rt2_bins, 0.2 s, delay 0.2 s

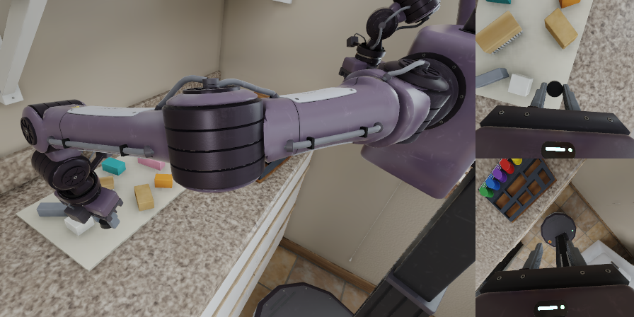R 267 -78 291, 0 0 -100, -39 -92 0, 48. L 426 574 70, 15 -25 -96, -86 -51 0, 32. Base. Camera -38 670 577, 56 -59 -59, -65 -75 13

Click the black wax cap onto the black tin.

0 128 128 128 128 128 128 144 136 90 131 128 128 123 255 128 128 128
